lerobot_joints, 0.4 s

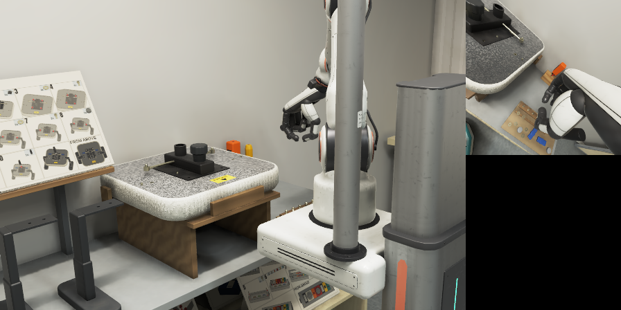R joints 49 7 116 25 51 -94, 462 -305 294, -9 -1 -100, 99 11 -9, 4, tips 25 48 154, 26 84 156, 9 62 105, -14 57 94, -30 55 85. Torso joints 542. Base. Camera -692 1026 748, 72 -64 -27, -67 -74 -3
{"j1.pos": 48.9, "j2.pos": 7.1, "j3.pos": 116.2, "j4.pos": 25.3, "j5.pos": 51.1, "j6.pos": -94.3, "grip.pos": 3, "thumb_x.pos": 24.7, "thumb_y.pos": 48.0, "thumb_z.pos": 154.5, "index_x.pos": 25.9, "index_y.pos": 84.3, "index_z.pos": 156.0, "middle_x.pos": 8.8, "middle_y.pos": 62.1, "middle_z.pos": 105.4, "ring_x.pos": -14.1, "ring_y.pos": 57.1, "ring_z.pos": 93.8, "little_x.pos": -30.4, "little_y.pos": 55.5, "little_z.pos": 84.8, "t1.pos": 541.7, "forward.pos": 0.0, "left.pos": 0.0, "turn_left.pos": 0.0}

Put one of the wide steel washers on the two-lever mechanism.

{"j1.pos": 53.2, "j2.pos": 20.0, "j3.pos": 117.1, "j4.pos": 36.0, "j5.pos": 53.5, "j6.pos": -127.5, "grip.pos": 4, "thumb_x.pos": 24.5, "thumb_y.pos": 47.3, "thumb_z.pos": 154.9, "index_x.pos": 25.6, "index_y.pos": 85.3, "index_z.pos": 156.3, "middle_x.pos": 8.8, "middle_y.pos": 62.2, "middle_z.pos": 105.7, "ring_x.pos": -14.2, "ring_y.pos": 57.1, "ring_z.pos": 94.2, "little_x.pos": -30.0, "little_y.pos": 55.5, "little_z.pos": 85.2, "t1.pos": 541.7, "forward.pos": 0.1, "left.pos": -0.1, "turn_left.pos": 0.0}
